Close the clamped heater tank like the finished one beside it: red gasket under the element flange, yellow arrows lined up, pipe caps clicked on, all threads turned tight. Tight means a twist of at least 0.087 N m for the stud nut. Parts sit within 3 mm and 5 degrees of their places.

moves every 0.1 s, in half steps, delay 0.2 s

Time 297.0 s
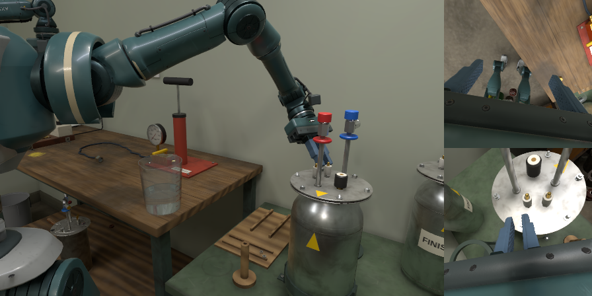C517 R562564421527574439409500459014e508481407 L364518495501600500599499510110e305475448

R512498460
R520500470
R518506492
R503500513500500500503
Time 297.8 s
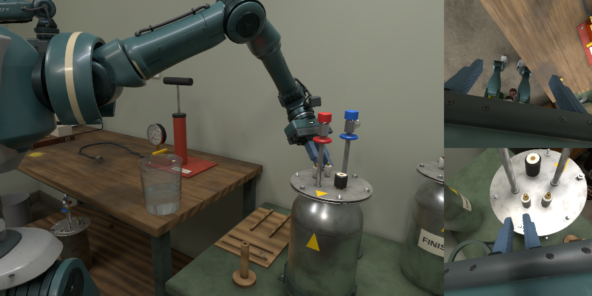C517 R562565419528575439409500459017e508480406 L364518496501600500599499510110e305476448

hold
hold
hold
R500502500500512500500
R500504500498522500500
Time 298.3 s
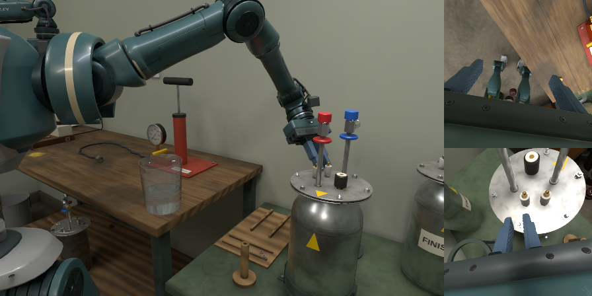C517 R562565419528575439409500459017e507480407 L364518496501600500599499510110e305476448

R500506500498524500500
R500504500500522498500
R500502500500514500500
hold
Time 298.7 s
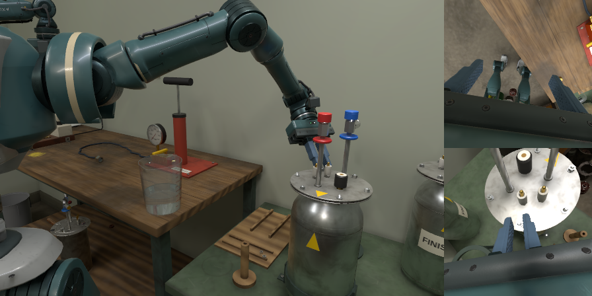C517 R562566419518574435404500473017e509484408 L364518496501600500599499510110e305476448

hold
R500502498500500500483
hold
hold
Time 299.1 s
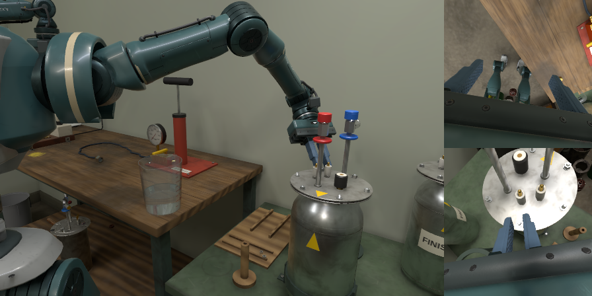C517 R562566419515574435403500477017e510486408 L364518496501600500599499510110e305476448

hold
R502502500500502500500
R502502500500514498500
R502504499500528498500
